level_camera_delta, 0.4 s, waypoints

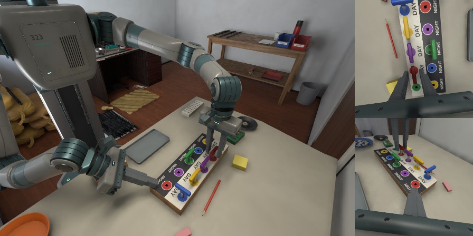R -75 511 333, 77 63 10, 13 0 -99, 0. L 140 487 451, 0 100 0, -79 0 61, 34. Camera 1343, 0 59 80, 100 -1 0

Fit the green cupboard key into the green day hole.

R499506500500500502501 L496477499500500500500
